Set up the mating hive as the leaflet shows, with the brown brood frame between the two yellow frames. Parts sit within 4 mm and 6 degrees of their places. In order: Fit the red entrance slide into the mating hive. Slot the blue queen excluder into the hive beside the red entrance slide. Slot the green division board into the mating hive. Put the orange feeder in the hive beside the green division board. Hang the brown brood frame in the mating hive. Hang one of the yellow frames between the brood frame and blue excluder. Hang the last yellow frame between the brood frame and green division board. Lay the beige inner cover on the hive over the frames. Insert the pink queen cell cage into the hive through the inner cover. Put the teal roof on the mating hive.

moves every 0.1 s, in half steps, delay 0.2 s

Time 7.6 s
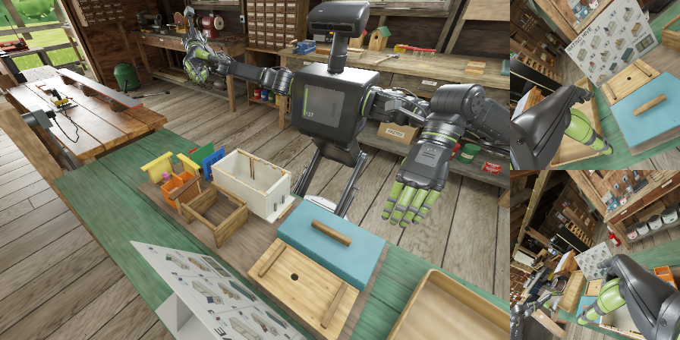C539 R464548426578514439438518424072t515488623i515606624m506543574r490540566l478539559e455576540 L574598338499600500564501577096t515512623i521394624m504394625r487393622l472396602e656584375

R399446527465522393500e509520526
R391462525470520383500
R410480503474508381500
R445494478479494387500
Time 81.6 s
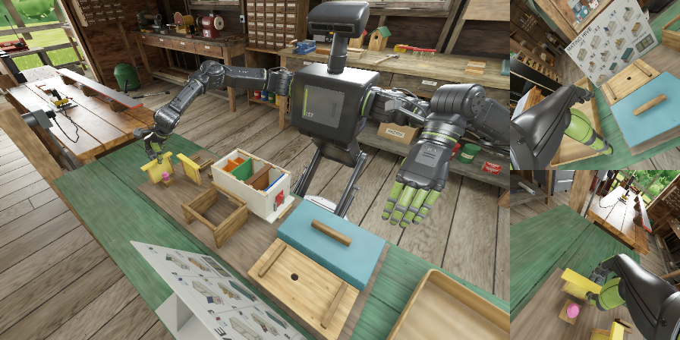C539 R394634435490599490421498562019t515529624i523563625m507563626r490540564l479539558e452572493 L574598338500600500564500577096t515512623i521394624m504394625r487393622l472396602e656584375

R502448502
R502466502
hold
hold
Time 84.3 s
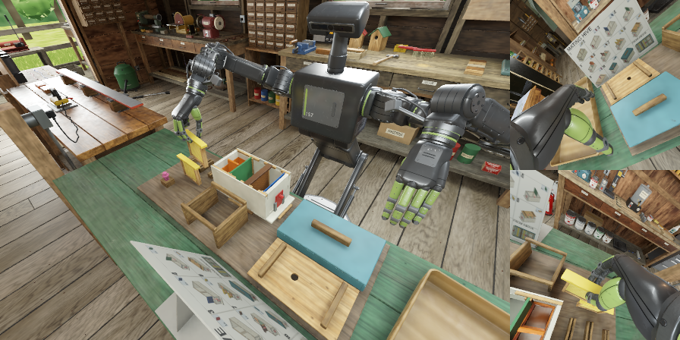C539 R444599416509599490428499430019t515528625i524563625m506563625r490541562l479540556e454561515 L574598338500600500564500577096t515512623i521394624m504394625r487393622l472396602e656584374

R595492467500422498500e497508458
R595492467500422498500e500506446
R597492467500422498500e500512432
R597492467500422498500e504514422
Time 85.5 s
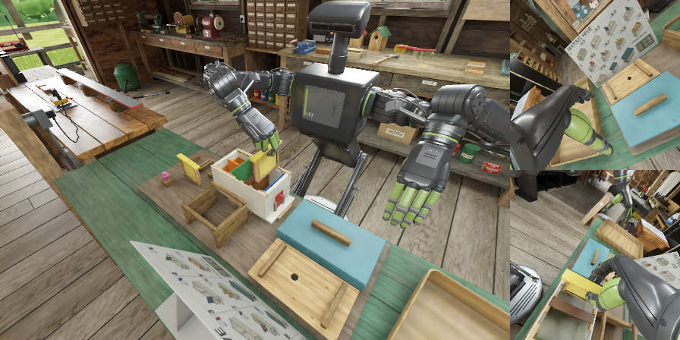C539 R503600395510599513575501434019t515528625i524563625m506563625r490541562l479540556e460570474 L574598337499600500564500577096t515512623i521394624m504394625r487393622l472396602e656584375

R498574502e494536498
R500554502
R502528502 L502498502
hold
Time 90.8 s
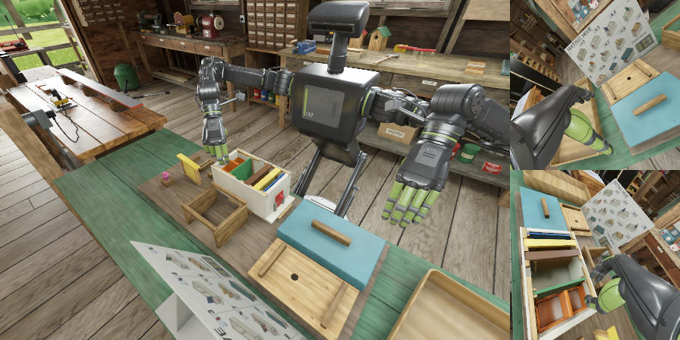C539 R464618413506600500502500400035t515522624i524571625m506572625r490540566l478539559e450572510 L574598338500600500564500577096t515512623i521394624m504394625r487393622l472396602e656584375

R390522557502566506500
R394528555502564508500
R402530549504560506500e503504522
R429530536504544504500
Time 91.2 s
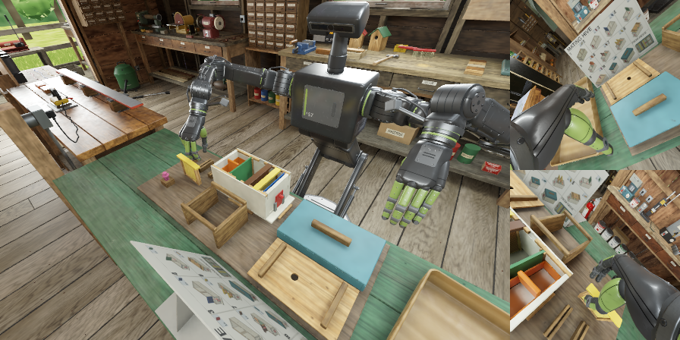C539 R440622425502600499454500411035t515522624i524571625m506572625r490540566l478539560e451575523 L574598338500600500564500577096t515512623i521394624m504394625r487393622l472396602e656584374

R457524523502526504500
R482516511502512502500
hold
hold
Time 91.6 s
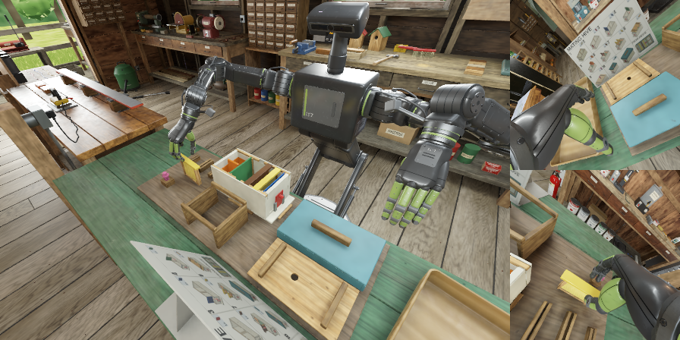C539 R426628432499600500431500428035t515522624i524571625m506572625r490540566l478539560e451576526 L574598338500600500564500577096t515512623i521394624m504394625r487393622l472396602e656584374

hold
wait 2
R502498500
hold
R502498500
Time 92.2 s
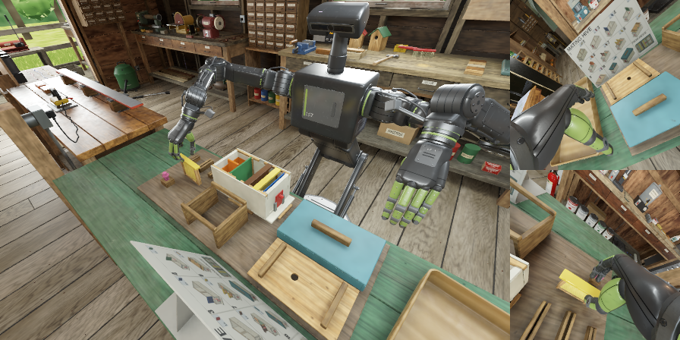C539 R426629432499600501430500428035t515522624i524571625m506572625r490540566l478539560e451576526 L574598338500600500564500577096t515512623i521394624m504394625r487393622l472396602e656584374

hold
R502498502
R502500502
R500508502
R500518502
R500524504
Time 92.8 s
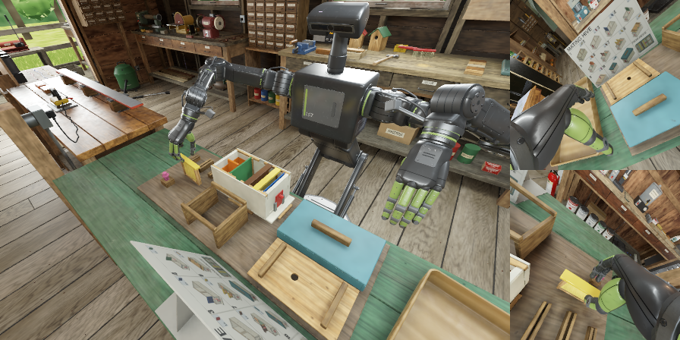C539 R426629432499600501430500428035t515522624i524571625m506572625r490540566l478539560e451576526 L574598338500600500564500577096t515512623i521394624m504394625r487393622l472396602e656584374

R500522502
R500512502
hold
hold
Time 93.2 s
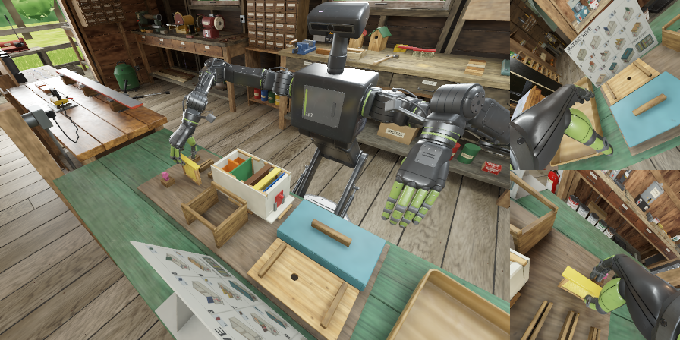C539 R426634432499600501430500428035t515522624i524571625m506572625r490540566l478539560e450578526 L574598338500600500564500577096t515512623i521394624m504394625r487393622l472396602e656584374

Rt500505500i500495500m500496500
hold
Rt500504500i500495500m500496500
Rt500504500i500495500m500496500
Ri500495500m500496500
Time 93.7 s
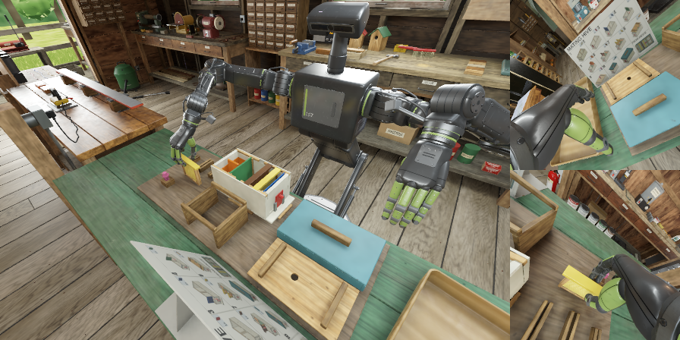C539 R426634432499600501430500428028t515525624i524567625m506569625r490540566l478539560e450578526 L574598338500600500564500577096t515512623i521394624m504394625r487393622l472396602e656584374

Rt500504500i500495500m500496500
Rt500499500i500499500m500496500
Rm500496501
Rt500503499i499497499m501500500
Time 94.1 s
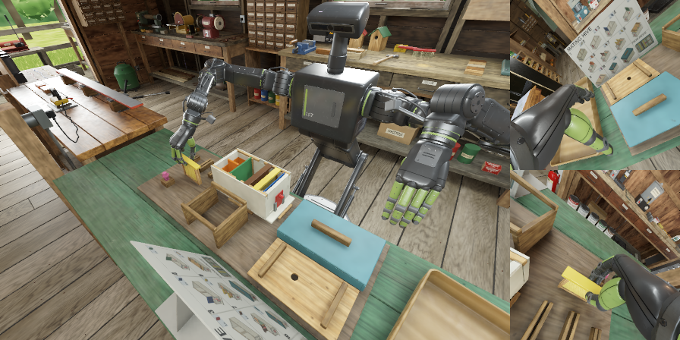C539 R426634432499600501430500428020t515528624i524563626m506564625r490540566l478539560e450578526 L574598338500600500564500577096t515512623i521394624m504394625r487393622l472396602e656584374

Rt500507499i499496499m500500499r500500499l501500498
R502494502r500500497
R502476502l501500497
R500456502t501505499m500498499r500500497
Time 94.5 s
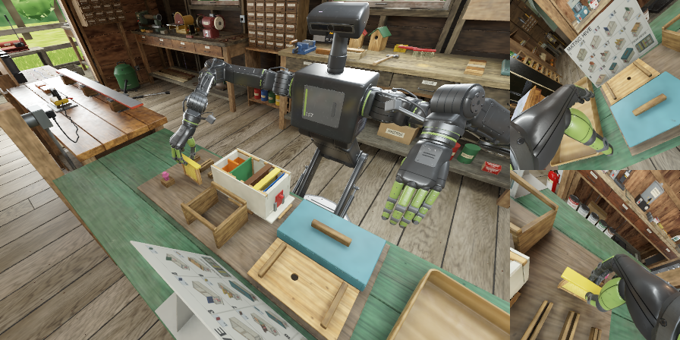C539 R426634432499600501430500428019t515528624i524562625m506563625r490540565l478539559e450578526 L574598338500600500564500577096t515512623i521394624m504394625r487393622l472396602e656584374

R500448502r500501498l500501498
R502448502
R502466500
hold
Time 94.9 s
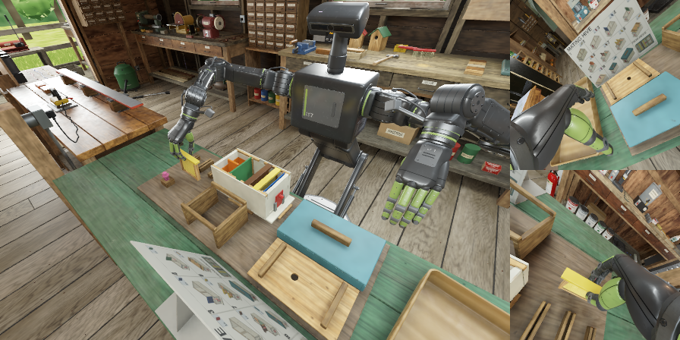C539 R425628432499600501430500428019t514529624i524562626m506563625r491540562l479539556e451576526 L574598338500600500564500577096t515512623i521394624m504394625r487393622l472396602e656584374

R500498502
hold
hold
hold
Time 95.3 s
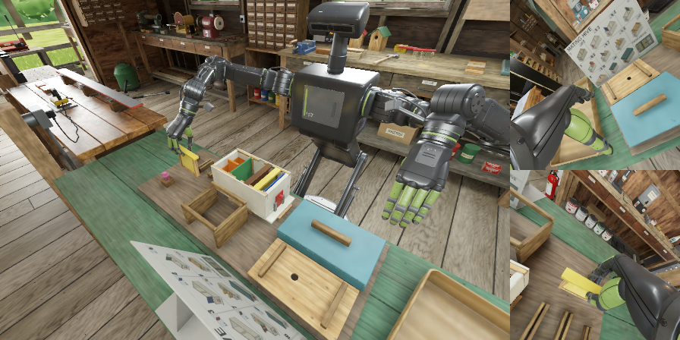C539 R426623432499600501430500428019t515529624i524562626m506563625r491541561l479540555e451575526 L574598338500600500564500577096t515512623i521394624m504394625r487393622l472396602e656584374

R502478502
R504456500500498500500t502504499e504478498
R514428494500490500500
R530408489500480500500t501504499m500499500
R555408482500462498500
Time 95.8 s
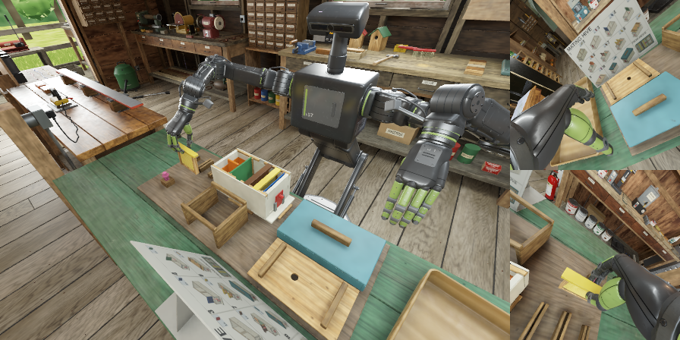C539 R426619432499600501431500428019t515529624i524562626m506563625r491541561l479540555e451573526 L574598338500600500564500577096t515512623i521394624m504394625r487393622l472396602e656584374

R577418472500446498500i500497499
R591440465498436500500
R599458463498430498500e501484472
R601472463500428498500e499486462
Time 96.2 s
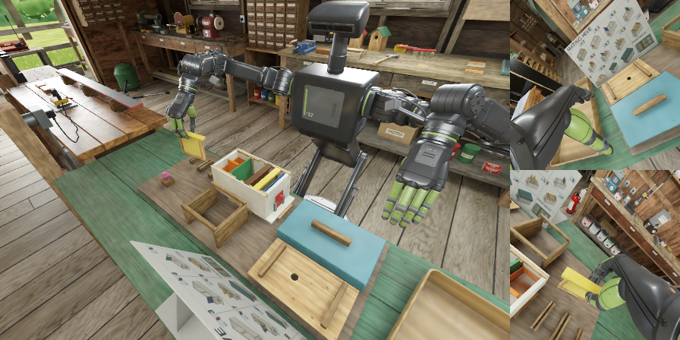C539 R437600428500600501452501412019t515528624i524562626m506563625r491541561l479540555e452568524 L574598338500600500564500577096t515512623i521394624m504394625r487393622l472396602e656584374

R599478463500428498500e497492452
R599490463500426498500e498498444
R599498463500426496500e498502436
R601506465500428496500e500506428
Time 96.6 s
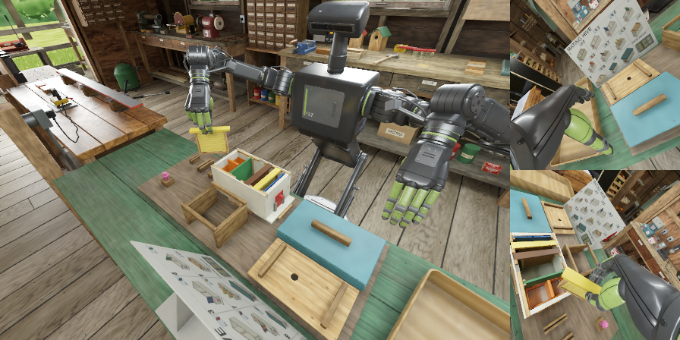C539 R458594419500600501503501400019t515528624i524562625m506563625r491541561l479540555e452565515 L574598338500600500564500576096t515512623i521394624m504394625r487393622l472396602e656584374

R597514465500428498500e504508422
R585534471500436498500
R569552476500450498500
R538570487500472498500
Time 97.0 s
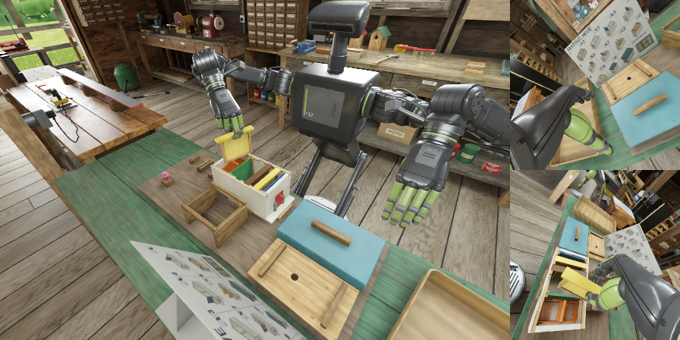C539 R480595411501600502555501417019t515528624i524562625m506563625r491541561l479540555e452566500 L574598338500600500564500577096t515512623i521394624m504394625r487393622l472396602e656584374

R512578498498490500500
R498584506e490536508
R498580506e492532508
R500566502e494530504
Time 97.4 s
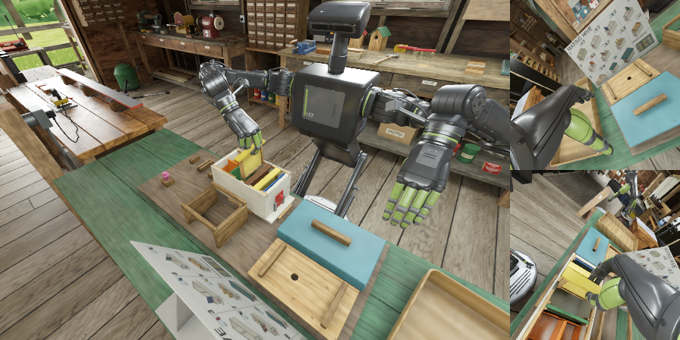C539 R489609407501600503574501433019t515528624i524562625m506563625r491541561l479540555e452573492 L574598337499600500564500577096t515512623i521394624m504394625r487393622l472396602e656584374

R500548502e496522502
R500524502
hold
hold
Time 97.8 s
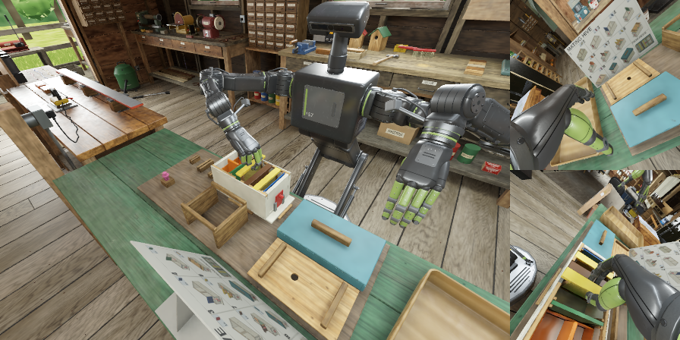C539 R489624407501600502574501433019t515528624i524562625m506563625r491541561l479540555e451579493 L574598338499600500564500577096t515512623i521394624m504394625r487393622l472396602e656584375

hold
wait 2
R498496504
hold
hold
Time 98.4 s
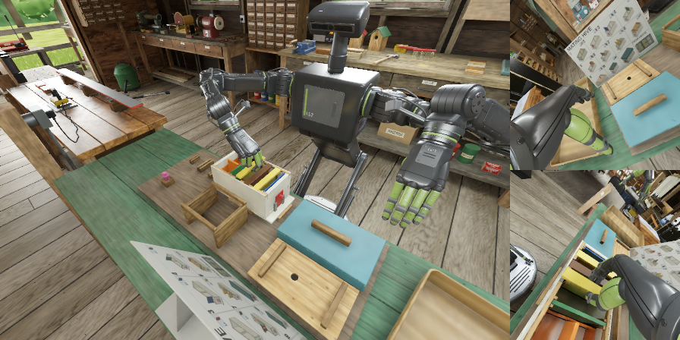C539 R489625407501600502574501432019t515528624i524562625m506563625r491541561l479540555e451580493 L574598338500600500564500577096t515512623i521394624m504394625r487393622l472396602e656584375

hold
R498504502498500502500
R496508502496498504500
hold
R498500502
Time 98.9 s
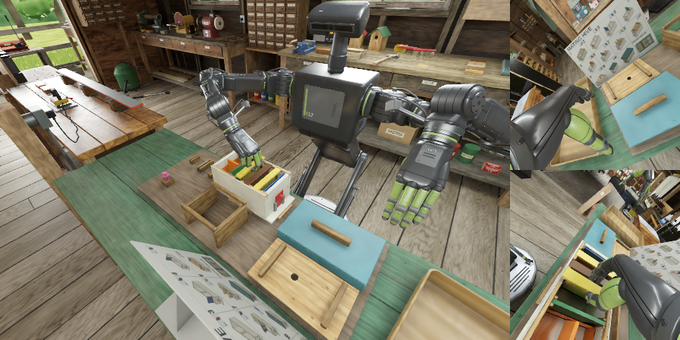C539 R489625407500600502574501432019t515528624i524562625m506563625r491541561l479540555e450580493 L574598338499600500564500577096t515512623i521394624m504394625r487393622l472396602e656584375

hold
hold
hold
hold
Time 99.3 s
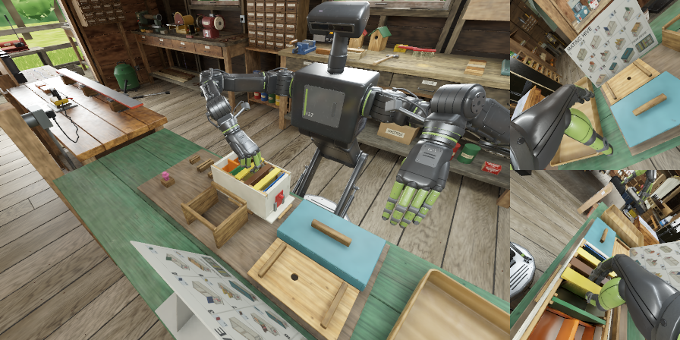C539 R488626407499600501574501433019t515528624i524562625m506563625r491541561l479540555e450580493 L574598338500600500564500577096t515512623i521394624m504394625r487393622l472396602e656584375

R502500504
R502502504
R498502502
R496500500
R498500500
R502502502498500502500
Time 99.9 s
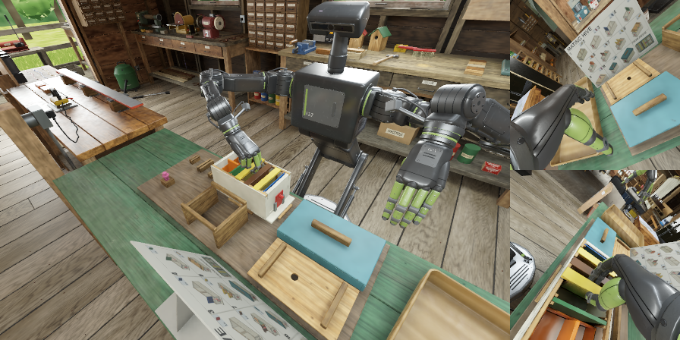C539 R488627407499600501574501433019t515528624i524562625m506563625r491541561l479540555e450581493 L574598338499600500564500577096t515512623i521394624m504394625r487393622l472396602e656584375

R502502504
hold
hold
hold
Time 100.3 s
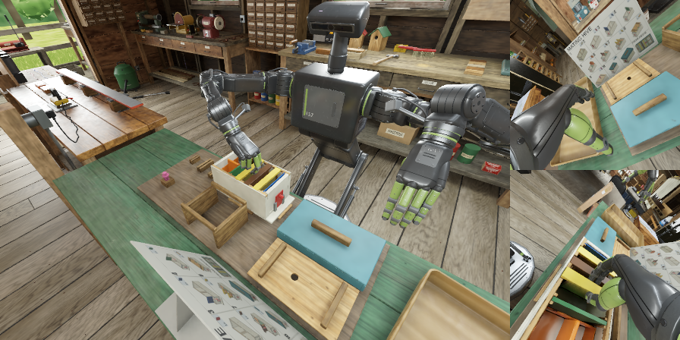C539 R488628407498600500574501433019t515528624i524562625m506563625r491541561l479540555e450581493 L574598338499600500564500577096t515512623i521394624m504394625r487393622l472396602e656584375

hold
Li501500500r500508501l500501501
Li502500500m501500500r500538496l502520507
Lm502500500r502562471l505552498
Li502500500r503551451l507561471
Lr503523453l505538452
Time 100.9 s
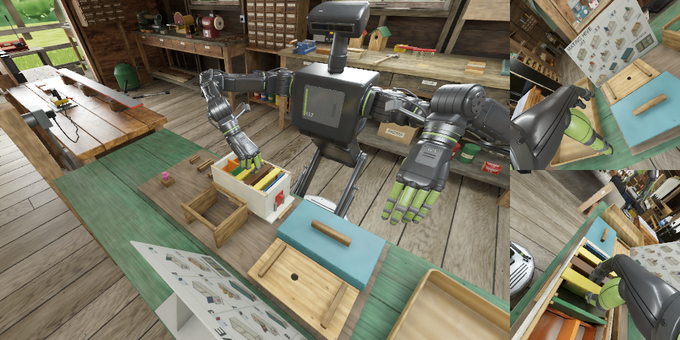C539 R488628407498600500574501433019t515528624i524562625m506563625r491541561l479540555e450581493 L574598338499600500564500577096t515512623i523395624m505394625r487422620l473410608e656584375

Ll502511465
Ll500499484
Lr500500498
R500500502 Lr500500499
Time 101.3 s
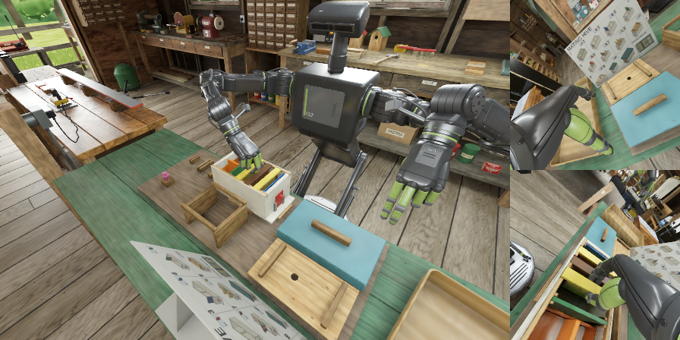C539 R488628407498600500574501433019t515528624i524562625m506563625r491541561l479540555e450581493 L574598338500600500564500577096t515512623i524395624m506394625r490460568l479461563e656584375

R500504502 Ll500500499
Rt500502500i500499500 L498500502500496500500t500489501i500515501m500512500
R500504504t500501500i500501500m500501500 L494506498500492500500t500488501
R496490506500502500500t500498500i500502500m500503501 L486514490500484500500t500486501i500512500m500512500
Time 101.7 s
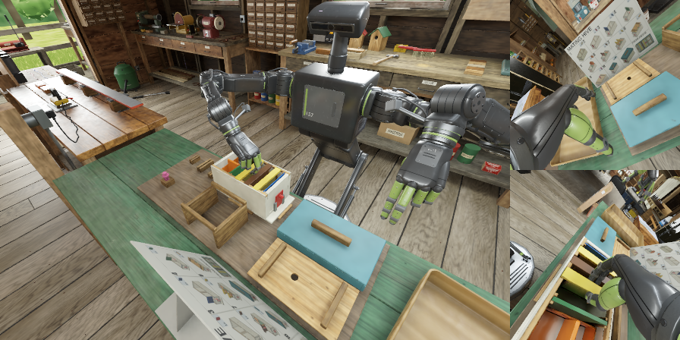C539 R488628407499600500574501433019t515528624i524562625m506562625r491541561l479540555e450581493 L574598338499600500564501577096t515512623i524396625m506394625r490460566l478461560e656584375

R490468514500504500500t500497500i500504500m500505501 L480520483500476502500t500488500i500511500m500512500
R471444529500512500500 L473528479498466502500t500488500i500512500m500512500
R448432554500524500500t500499500i500503500m500502500e496468568 L469534475498458502500t500488500i500511500m500512500
R430430572500532500500r500500502l500500502 L463538471498454504500t500489500i500512500m500512500
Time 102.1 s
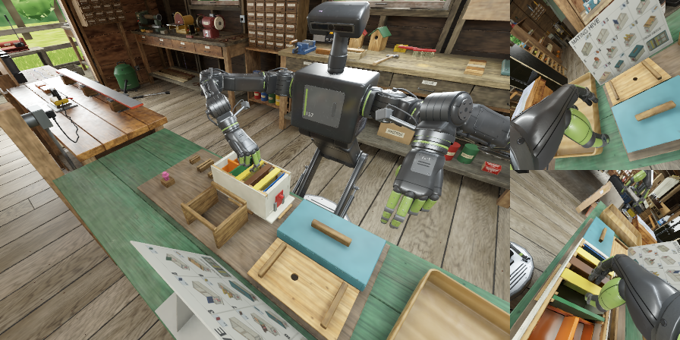C539 R487624408499600500573501431025t515526625i524565626m506566626r491541561l479540555e450580495 L571602334499600500552501585065t515494625i524416626m506413625r490460566l478461560e653584373

R421432582500536500500l500499503 L463540469498454504500t500490500i500511500m500512500
R419436582500538498500 L463542469500454502500t500491500i500506500m501507500
R420440580502538498500t500501500r499500502 L465544467500452502500t500497500i500503500m501505500e437500476
R432450568502530500500l500500501 L465542467498452502500t500497500m500503500
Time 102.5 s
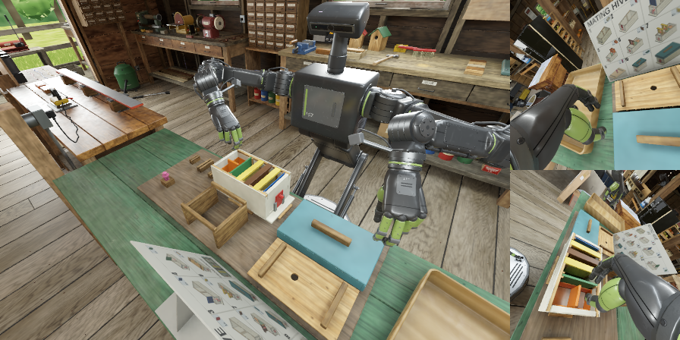C539 R471609423499600499553500415027t515525625i524567626m506568626r491541563l479540558e449575513 L563611327497600499521502598036t515480625i524430626m506428625r490460566l478461560e644585368

R450462551500522500500r500500502l500500501 L465540467498452504500t500497499i500503499m500502499
R471478531500514500500 L463544467498452504500t501488497i499506498m500506498r500500498l501500498
L465544467500452504500t500496499i499502499m500502499r500500499l501500499
R500496502 L465542467500452502500t501492498i499503499m500504499r500500498l500499498
